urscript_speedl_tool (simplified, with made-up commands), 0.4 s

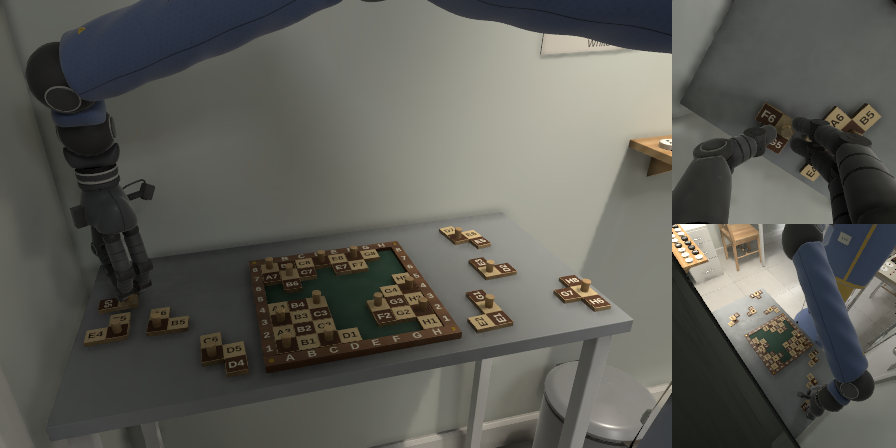R -370 471 733, -1 100 0, 73 0 -68, 18, tips 0 -21 176, 15 20 178, -15 19 178. Camera 514, -1 45 89, 100 2 0

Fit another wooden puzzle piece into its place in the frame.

speedl(in_tool([-0.001, 0.000, 0.020, 0.00, 0.00, 0.00]), a=5)
rq_move(250)
set_thumb([0.000, 0.016, 0.000])
set_index([0.000, -0.016, 0.000])
set_middle([0.000, -0.015, 0.000])
